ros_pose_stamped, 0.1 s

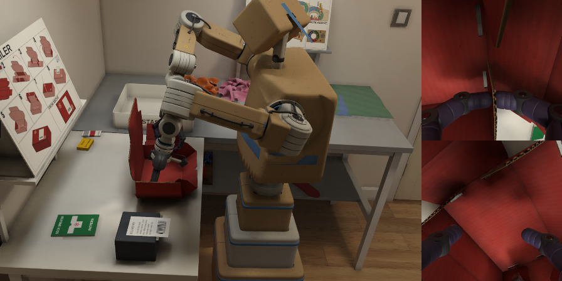R 368 -64 900, 11 10 -99, -81 58 -3, 65, tips 0 -41 141, 0 41 142. L 411 117 842, 27 12 -96, 0 99 12, 0, tips 0 8 129, 0 -7 130. Base. Camera 297 1190 1680, -6 -85 -52, -100 3 6
right_pose: {position: {x: 0.3676, y: -0.0642, z: 0.8995}, orientation: {x: -0.458, y: 0.886, z: 0.021, w: 0.071}}
right_gripper: {position: 0.0652}
right_thumb: {thumb_x: 0.0000, thumb_y: -0.0409, thumb_z: 0.1415}
right_index: {index_x: 0.0000, index_y: 0.0409, index_z: 0.1422}
left_pose: {position: {x: 0.4107, y: 0.1166, z: 0.8420}, orientation: {x: 0.008, y: 0.989, z: 0.062, w: 0.134}}
left_gripper: {position: 0.0000}
left_thumb: {thumb_x: 0.0000, thumb_y: 0.0084, thumb_z: 0.1292}
left_index: {index_x: 0.0000, index_y: -0.0067, index_z: 0.1301}
base: {forward: 0.0000, left: 0.0000, turn_left: 0.000}

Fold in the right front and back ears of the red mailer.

right_pose: {position: {x: 0.3614, y: -0.0759, z: 0.9042}, orientation: {x: -0.530, y: 0.845, z: 0.015, w: 0.062}}
right_thumb: {thumb_x: 0.0000, thumb_y: -0.0410, thumb_z: 0.1415}
right_index: {index_x: 0.0000, index_y: 0.0405, index_z: 0.1421}
left_pose: {position: {x: 0.4102, y: 0.1175, z: 0.8393}, orientation: {x: 0.008, y: 0.989, z: 0.065, w: 0.131}}
left_thumb: {thumb_x: 0.0000, thumb_y: -0.0040, thumb_z: 0.1199}
left_index: {index_x: 0.0000, index_y: 0.0148, index_z: 0.1147}
